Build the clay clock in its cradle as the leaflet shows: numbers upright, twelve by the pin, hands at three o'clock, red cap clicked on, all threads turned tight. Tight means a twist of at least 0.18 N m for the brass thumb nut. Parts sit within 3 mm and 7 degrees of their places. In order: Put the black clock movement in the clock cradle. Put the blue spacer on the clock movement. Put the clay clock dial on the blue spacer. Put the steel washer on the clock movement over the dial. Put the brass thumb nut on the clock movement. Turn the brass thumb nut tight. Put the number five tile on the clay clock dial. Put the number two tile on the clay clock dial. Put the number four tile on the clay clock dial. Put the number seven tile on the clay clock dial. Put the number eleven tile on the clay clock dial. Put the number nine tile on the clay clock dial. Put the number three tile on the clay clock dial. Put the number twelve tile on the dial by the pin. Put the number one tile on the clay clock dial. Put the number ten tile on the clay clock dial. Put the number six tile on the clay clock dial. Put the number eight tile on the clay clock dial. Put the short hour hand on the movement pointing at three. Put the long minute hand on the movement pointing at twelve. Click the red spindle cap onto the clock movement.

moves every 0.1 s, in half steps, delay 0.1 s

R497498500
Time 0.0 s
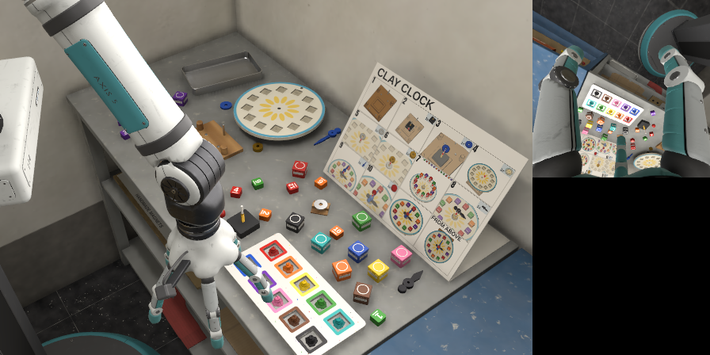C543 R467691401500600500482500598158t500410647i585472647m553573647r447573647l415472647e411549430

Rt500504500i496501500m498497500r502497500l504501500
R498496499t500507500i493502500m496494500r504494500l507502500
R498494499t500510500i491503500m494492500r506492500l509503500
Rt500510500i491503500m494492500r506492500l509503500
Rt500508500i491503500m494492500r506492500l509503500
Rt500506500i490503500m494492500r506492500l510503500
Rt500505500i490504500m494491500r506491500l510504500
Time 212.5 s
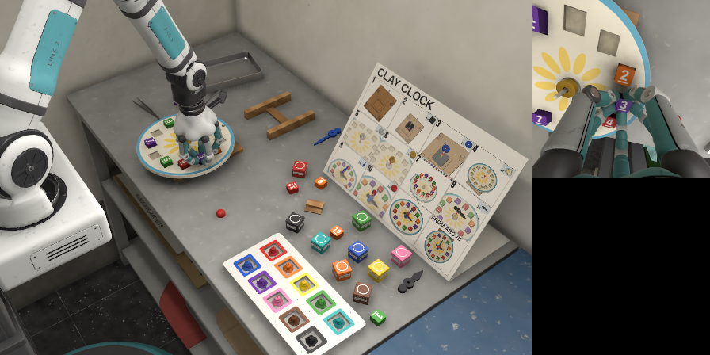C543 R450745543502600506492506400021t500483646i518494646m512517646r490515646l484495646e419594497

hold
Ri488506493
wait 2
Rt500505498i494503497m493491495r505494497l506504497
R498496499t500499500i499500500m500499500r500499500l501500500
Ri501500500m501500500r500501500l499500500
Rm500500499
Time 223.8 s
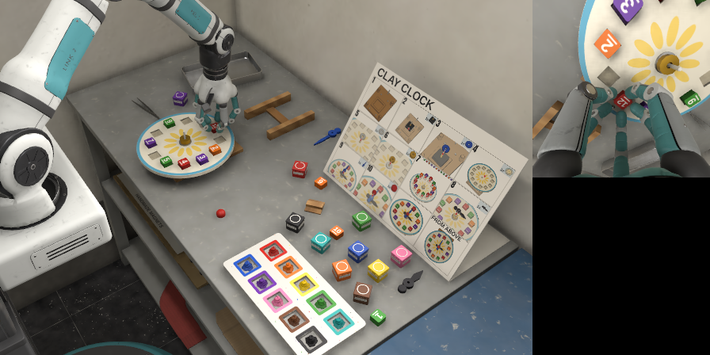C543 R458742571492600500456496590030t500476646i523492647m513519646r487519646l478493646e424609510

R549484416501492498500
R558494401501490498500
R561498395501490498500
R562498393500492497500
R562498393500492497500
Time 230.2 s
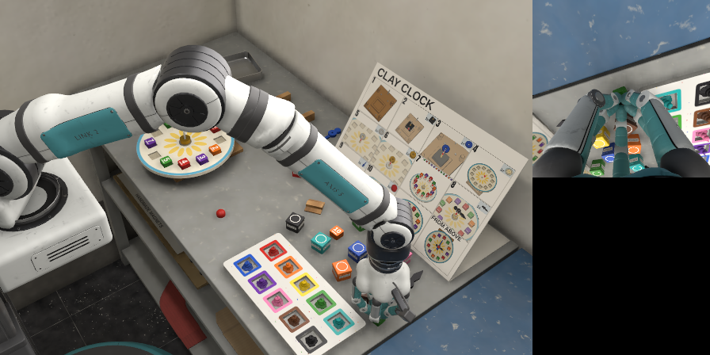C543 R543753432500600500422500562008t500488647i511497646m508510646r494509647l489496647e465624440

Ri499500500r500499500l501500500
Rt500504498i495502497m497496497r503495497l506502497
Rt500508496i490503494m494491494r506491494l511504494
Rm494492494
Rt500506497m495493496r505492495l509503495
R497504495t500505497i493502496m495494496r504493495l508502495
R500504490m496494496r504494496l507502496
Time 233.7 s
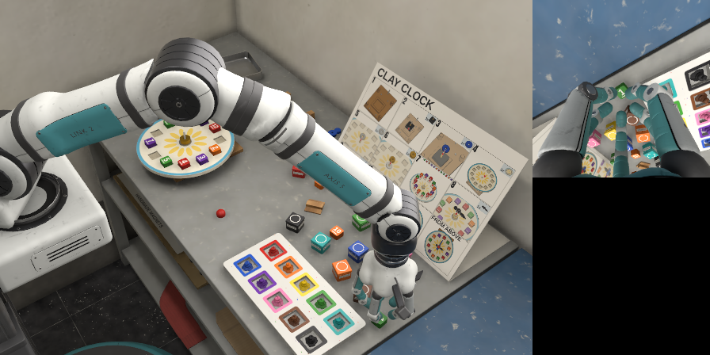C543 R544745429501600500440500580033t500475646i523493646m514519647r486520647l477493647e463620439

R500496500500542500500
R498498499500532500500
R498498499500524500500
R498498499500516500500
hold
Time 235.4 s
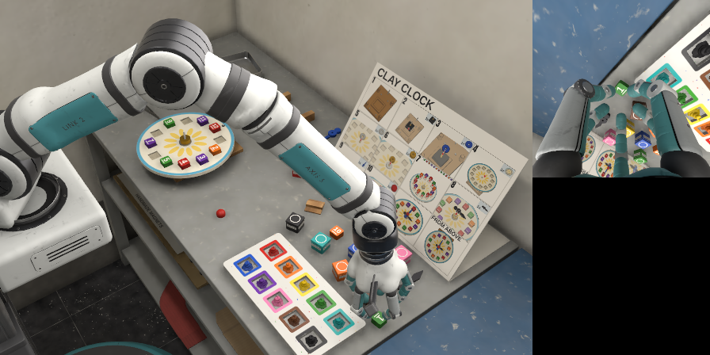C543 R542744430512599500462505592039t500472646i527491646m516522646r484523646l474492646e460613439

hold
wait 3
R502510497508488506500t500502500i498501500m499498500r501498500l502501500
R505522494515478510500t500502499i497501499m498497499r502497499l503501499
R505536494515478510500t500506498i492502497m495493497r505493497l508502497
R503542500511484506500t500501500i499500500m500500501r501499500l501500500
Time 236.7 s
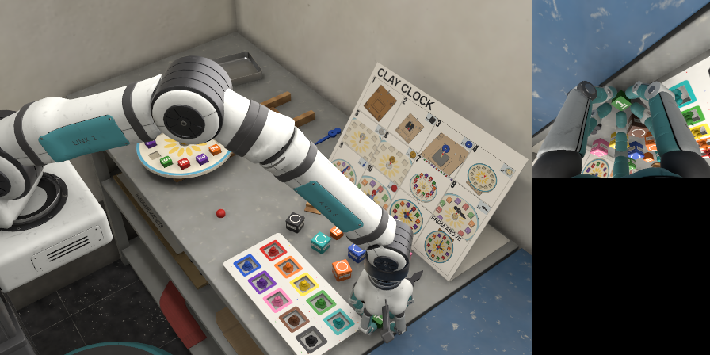C543 R543756430505599511448493585030t500476647i523492646m513518647r486519646l477493646e465625435

R497500500t500505500i496501500m497496500r503496500l504501500
Rt500505500m497496500l504502500
Rt500500499i496501501m500500499r500501500l504502501
Rt500499499i501500500m500500499r500501499l502501500
Rt500506497i495502497m495493496r504494496l505501497
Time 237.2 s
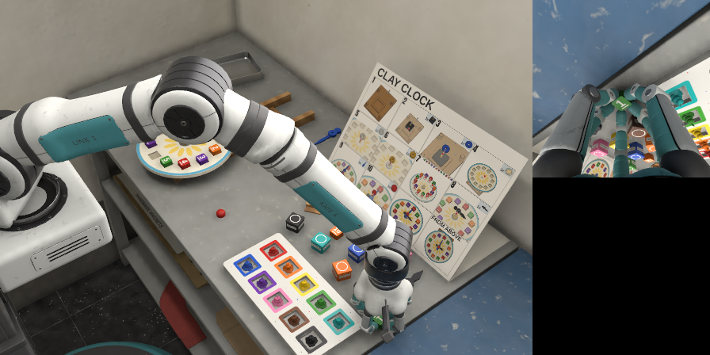C543 R544756430505599511448493585025t500479647i520493647m511516647r488517647l482494647e465625435

Rt500510496i490504494m492488494r508489494l510502494
Rt500511496i487504494m491487493r509488494l512503493
Rt500511495i487504493
hold
R499494502t500512494m492487492r508489493l511504493
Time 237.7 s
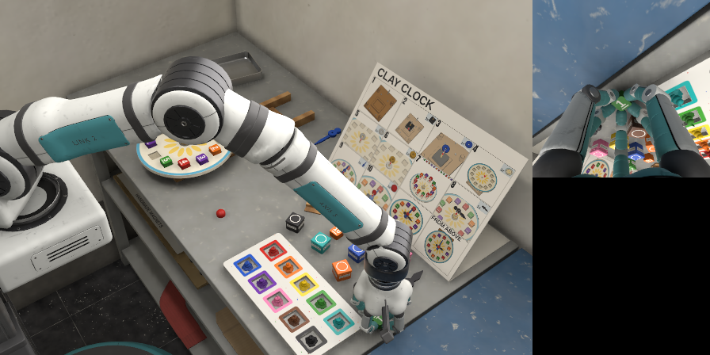C543 R543756430505599511448493585021t500481647i519494646m510514647r489515646l483495646e465625435

R498474503i487504493l512504493
R495452506500498500500r509488493
R483430522500492500500i486504493l512503494
R468422546498486499500m491486491r509488492
R450440575498478499500
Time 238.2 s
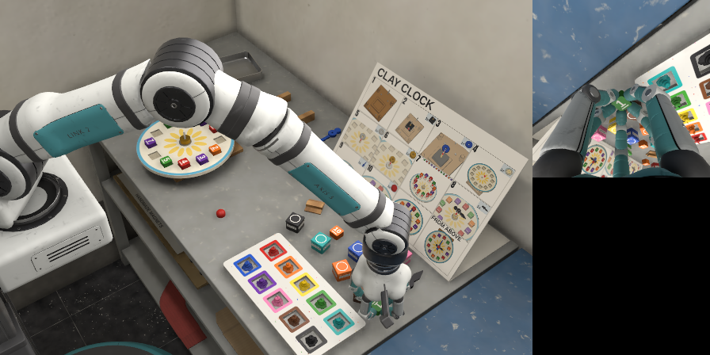C543 R541745433505599511445493583021t500481647i519494646m510514647r489515646l484495646e462619437

R437470598498470499500
R431490609497466500500
R430496610497464500500
R428498609498466499500
R427498608498466499500
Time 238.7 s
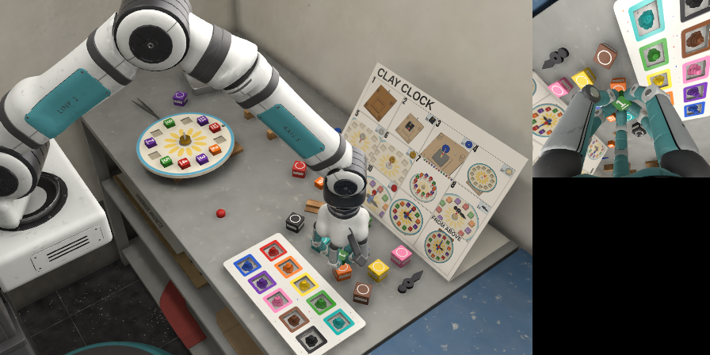C543 R525739460503599510424496564021t500481647i519493646m510514647r489515646l484495646e454604450

R430498608500466500500
R430500608500466500500t500513493l511502494
R431500609500466500500
R430498608500466500500
R431496609501466498500
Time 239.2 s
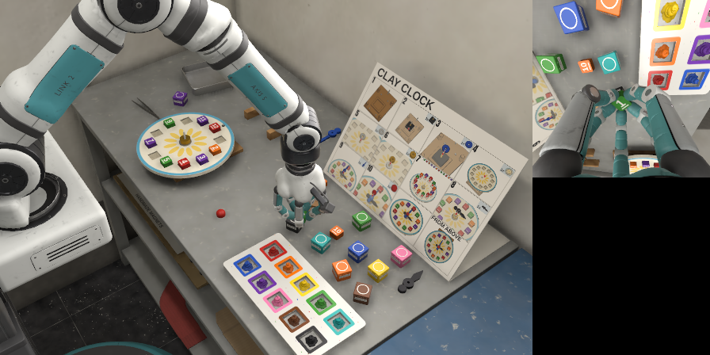C543 R506739490501600509407497537021t500481647i519493646m510514647r489515646l484495646e446597465

R430498608501466498500
R430500608500466500500
R431498609500466500500
R430498608500466500500
R431498606500466500500
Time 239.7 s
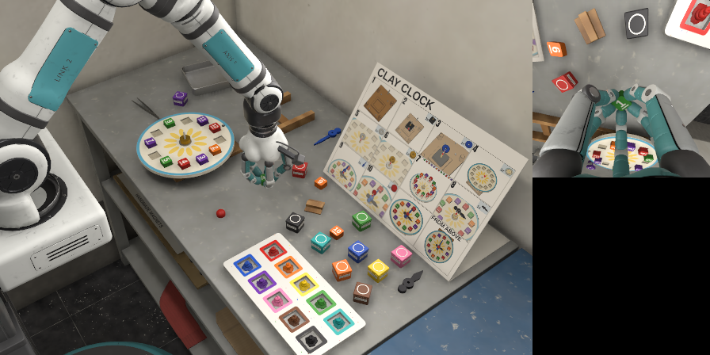C543 R487739519499600508400499506021t500481647i519493646m510514647r489515646l484495646e437595480

R431498606500466500500
R432498604503466500500
R434498599503468500500t500514493m492485491l510501495
R439500592502470501500
R449502580500474500500
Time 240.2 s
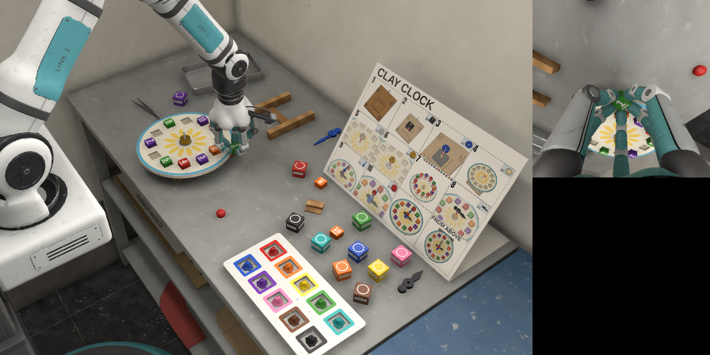C543 R469739547497600507403499475021t500481647i519493646m510514647r489515646l484495646e428597494

R458504566502478501500
R468510546502484501500
R479514532503490500500
R489510514
R498502503500498500500
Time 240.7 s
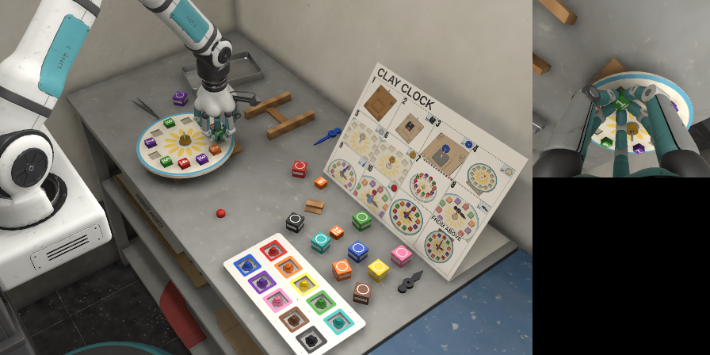C543 R460743562496600507408499460021t500481647i519493646m510514647r489515646l484495646e424602503

hold
hold
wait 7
R501498496
Rt500515492i486503492m492485490l509501495
hold
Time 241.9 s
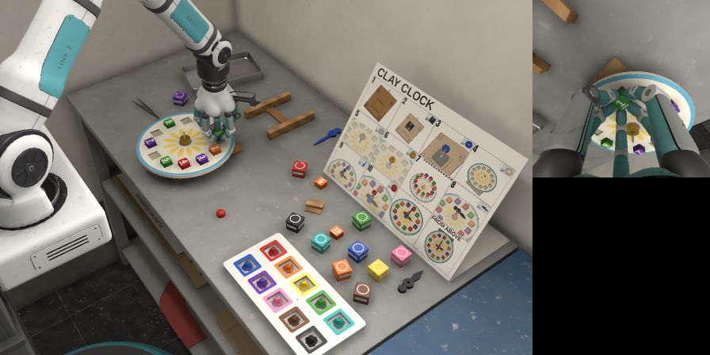C543 R460743562496600506408499460021t500481647i519493646m510514647r489515646l484495646e424602504

hold
R498502499497500500500
R498506499496500499500
R500508497496498499500
R500506497
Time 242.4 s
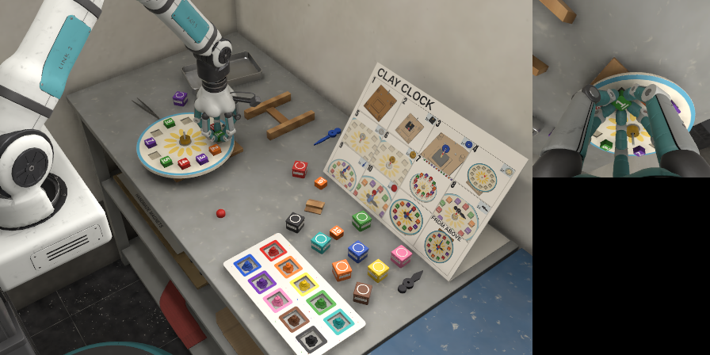C543 R460744562496600504408498460020t500481647i519493646m510514646r489515646l483495646e424603505

R498504499
R498504499
hold
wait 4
R500496497t500508496i493502497m496492496r504494497l505500498
Rt500501500i499500500m500499500r500499500l501500500
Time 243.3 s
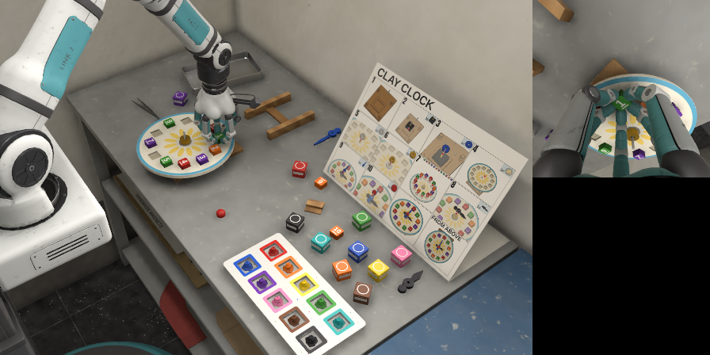C543 R460745562496600503409498459020t500481647i519493646m510514646r489515646l483495646e424604506

Rt500499500i501500500m500501500r500501500l499500500
Rr500501500
Rt500500499i500500499m500500499r500501499l499500499
Rt500499499i501500499m501500499r499501499
Rt500497500i502499500m502502500r498502500l498499500
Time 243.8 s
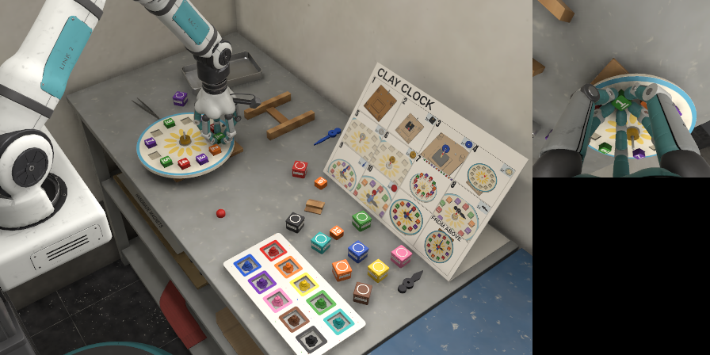C543 R460745562496600503409498459024t500478647i521493647m511516647r488516646l482494646e424604506

Rt500497500i502499500m502502500l498499500
Rt500499500r499501500l498499500
R502494497i501500500m502502500r499501500l498499500
R507480491498500499500i500501500l498499501
R517464478497502498500m501502500
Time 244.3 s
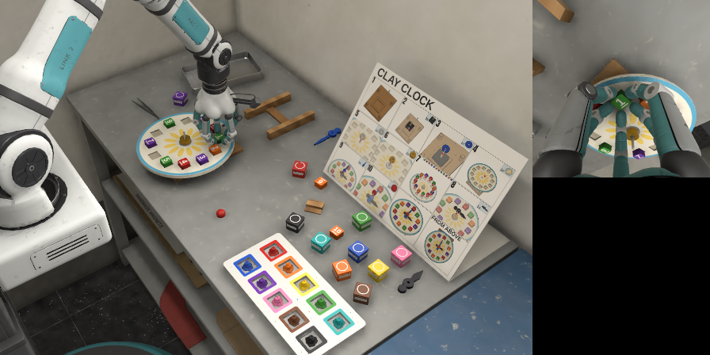C543 R460745562496600503409498459030t500476647i523492646m513518646r487518646l479493646e424604505

R538464456494502495500
R556474432491504493500l499500500
R573486415488506493500
R581494408486506492500r500501500
R583498408486504489500
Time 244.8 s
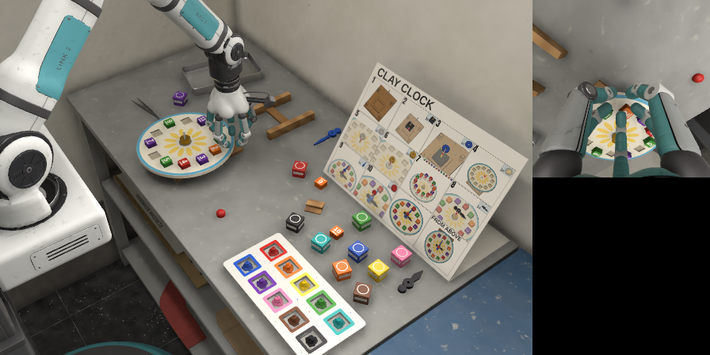C543 R472738549501600497407500462032t500476647i523493646m514519646r486519646l478493647e427599498

R582500407486504489500
R583500405486504489500
R583500405486504489500
R583498408486506489500
R583498408486506489500
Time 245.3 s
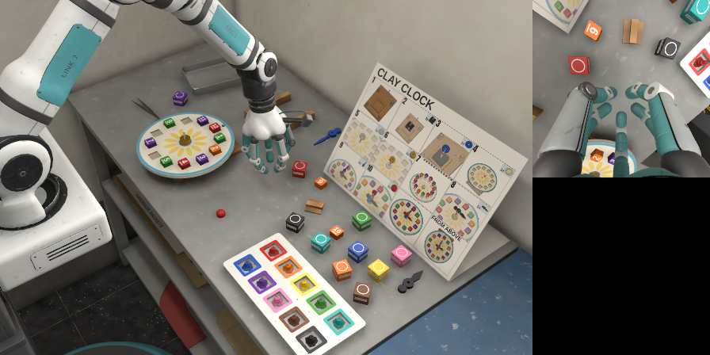C543 R495738524510598484406504466032t500476647i523493646m514520646r486520646l477493647e436600490

R582500407486504486500
R581500408486504486500
R576500415486504489500
R568502421489504491500
R558502434492504491500
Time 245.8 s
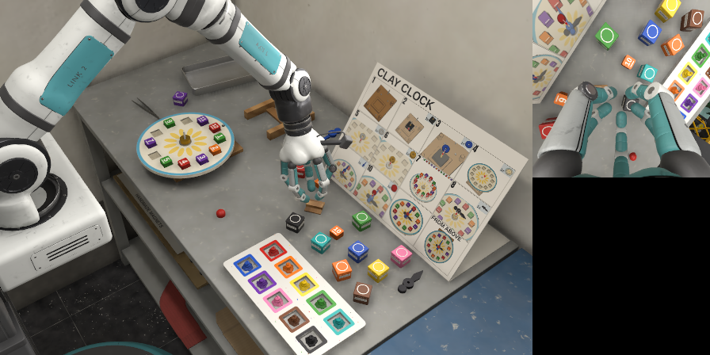C543 R517738499518594472405509469032t500476647i523493646m514520646r486520646l477493647e445604483

R548506446492502491500
R534512461493500492500
R523514475495500496500
R510508487
R501502496
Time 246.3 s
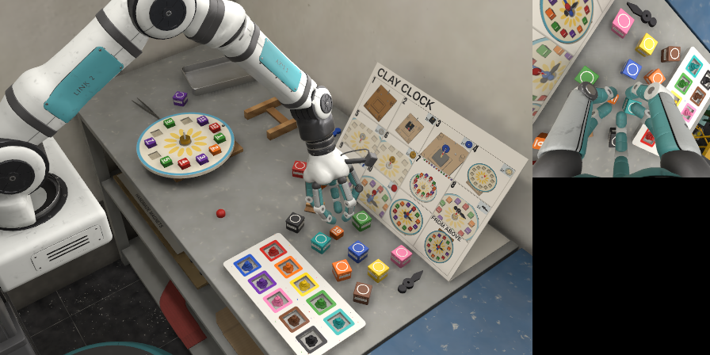C543 R529741486523591466405513470032t500476647i523493646m514520646r486520646l477493647e451609479

R498500499
hold
hold
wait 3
R501506496t500502500i499500500m499499500r500499500l502500500
R505514491t500506500i496501500m497496500r502496500l505502500
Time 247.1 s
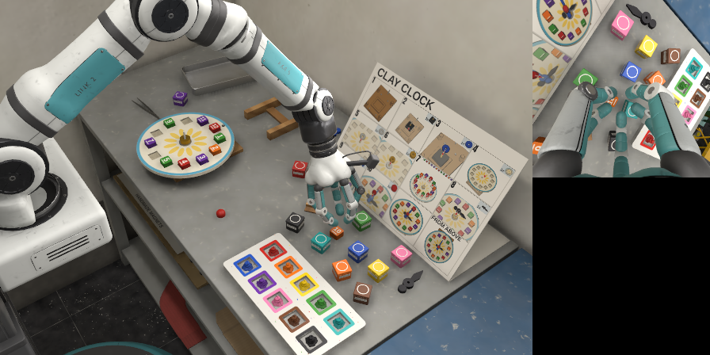C543 R529742486523591465405513470032t500476647i523493646m514519646r486520646l477493647e451610479

R507518488i493502500m495493500r504494500l508503500
R507518488t500506500i491503500m497496500r506492500l505502500
R506518487t500506500i496502500m497496500r503496500l505502500
R504516488t500503500i498501500l502500500
R503508492t500504497i495502497m496494497r503496497l507502497
